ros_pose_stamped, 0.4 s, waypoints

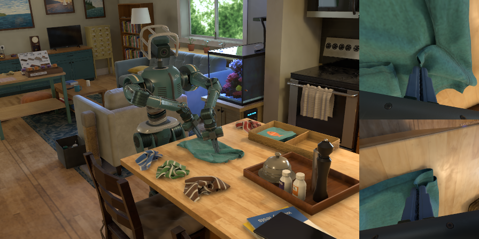R 367 28 30, 20 44 -88, -9 90 43, 3. L 598 -36 28, 24 9 -97, 63 74 23, 2. Base. Camera 1931 -1220 843, -77 55 -33, 59 80 -5
right_pose: {position: {x: 0.3669, y: 0.0281, z: 0.0304}, orientation: {x: -0.023, y: 0.969, z: 0.222, w: 0.108}}
right_gripper: {position: 0.0032}
left_pose: {position: {x: 0.5982, y: -0.0356, z: 0.0283}, orientation: {x: 0.351, y: 0.927, z: 0.087, w: 0.099}}
left_gripper: {position: 0.0022}
base: {forward: 0.0000, left: 0.0000, turn_left: 0.000}

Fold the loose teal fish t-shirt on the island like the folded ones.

right_pose: {position: {x: 0.3671, y: 0.0299, z: 0.0292}, orientation: {x: -0.023, y: 0.969, z: 0.222, w: 0.108}}
right_gripper: {position: 0.0035}
left_pose: {position: {x: 0.6138, y: -0.0357, z: 0.0266}, orientation: {x: 0.301, y: 0.941, z: 0.064, w: 0.140}}
left_gripper: {position: 0.0031}
base: {forward: 0.0001, left: -0.0002, turn_left: 0.000}
